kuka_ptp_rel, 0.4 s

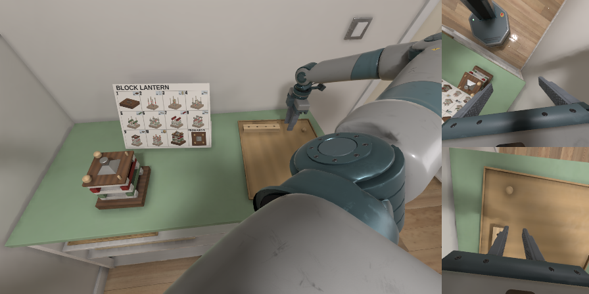R joints 57 100 -88 92 95 -59 -56, 320 -748 872, 0 0 -100, -73 68 0, 38. L joints 101 47 -70 102 -76 115 -121, 561 289 1241, 0 0 -100, 0 100 0, 128. Torso joints 765. Base. Head -46 50. Camera 107 -57 1485, 44 -46 -77, -72 -70 0

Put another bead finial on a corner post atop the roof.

R: PTP_REL {A1 -1.08, A2 -0.85, A3 -4.57, A4 -13.82, A5 10.69, A6 2.84, A7 -16.39}
L: PTP_REL {A1 -0.01, A2 0.03, A3 0.00, A4 -0.01, A5 -0.01, A6 0.00, A7 -0.05}
